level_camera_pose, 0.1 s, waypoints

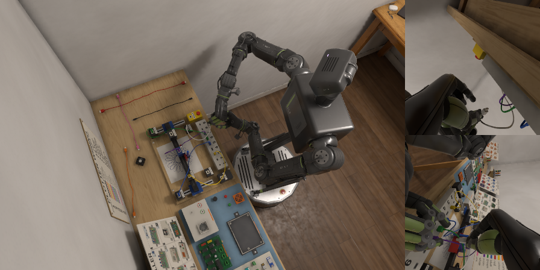R 79 1262 586, -65 70 -30, 36 -7 -93, 0, tips 13 42 126, 17 51 125, 6 45 65, -10 42 58, -22 41 52. L 111 1316 610, -73 -48 -49, 54 3 -84, 10, tips 15 -29 125, 15 -64 125, 6 -44 74, -10 -40 66, -21 -39 59. Base. Camera 1424, 3 92 38, 100 -3 0
R520815396435570470536493407000t500500500i500500500m500500500r500500500l500500500 L528829403427452451554503416010t500500500i500500500m500500500r500500500l500500500 B500500500

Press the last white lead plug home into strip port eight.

Rt502512497i501491497m500499501 L528829402426453451554503416010i499500500m500500498 B501500500
